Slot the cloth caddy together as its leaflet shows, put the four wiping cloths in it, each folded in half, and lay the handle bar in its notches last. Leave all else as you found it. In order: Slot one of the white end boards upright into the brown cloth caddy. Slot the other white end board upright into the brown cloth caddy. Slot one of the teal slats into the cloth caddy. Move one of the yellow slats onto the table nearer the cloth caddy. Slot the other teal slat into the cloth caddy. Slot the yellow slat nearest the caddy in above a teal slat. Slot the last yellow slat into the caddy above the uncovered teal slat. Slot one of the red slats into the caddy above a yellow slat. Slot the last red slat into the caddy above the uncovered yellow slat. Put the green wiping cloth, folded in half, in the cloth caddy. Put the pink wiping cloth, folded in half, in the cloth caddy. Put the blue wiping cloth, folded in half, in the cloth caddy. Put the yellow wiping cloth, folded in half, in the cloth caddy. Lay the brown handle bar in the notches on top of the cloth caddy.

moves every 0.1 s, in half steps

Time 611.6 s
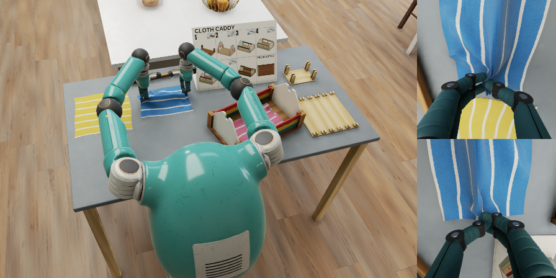C550 R488796568498600503468496595000t500501643i512499645m488501645e547745518 L442795554498600503529503404000t500505642i512492646m488492646e422743481

L502492499
R500498500 L500498500
hold
hold
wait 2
R500492500 L500490500
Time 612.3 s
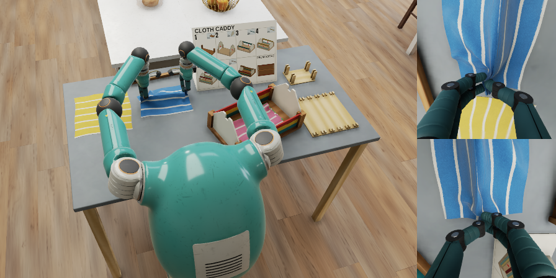C550 R488794568498600503468496595000t500501643i512499645m488501645e547744518 L442794554499600503529503404000t500505642i512492646m488492646e422743481

R501468502503500501500e496468491 L500468500503500501500e508468494
R501446502504500500500e488440477 L500446500e522442486
R500440500e475432467 L500440500504500500500e540432483
R501470497e461446460 L501472497500500500500e561446485
R500492500497500499500e457460460 L500494500497500499500e571462489
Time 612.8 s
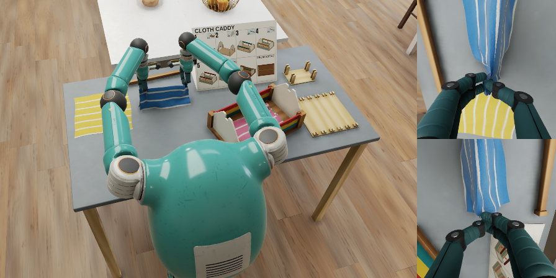C550 R488782568498600505468494595000t500501643i512499645m488501645e542730512 L442781555498600505529505404000t500505642i512492646m488492646e430729479

R500516500496500500500 L500516500496500500500
R500524500 L499524498
hold
L497490503
hold
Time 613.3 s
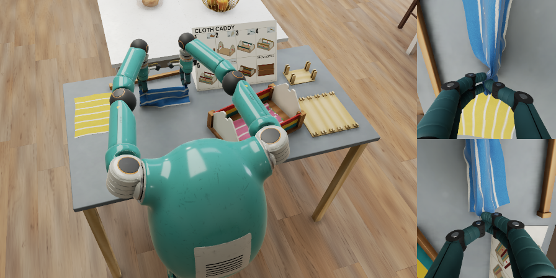C550 R488784568498600503468497595000t500501643i512499645m488501645e537729509 L442783555498600503529503404000t500505642i512492646m488492646e437728478

hold
hold
hold
R502498499 L500498500
R502496499 L502494499
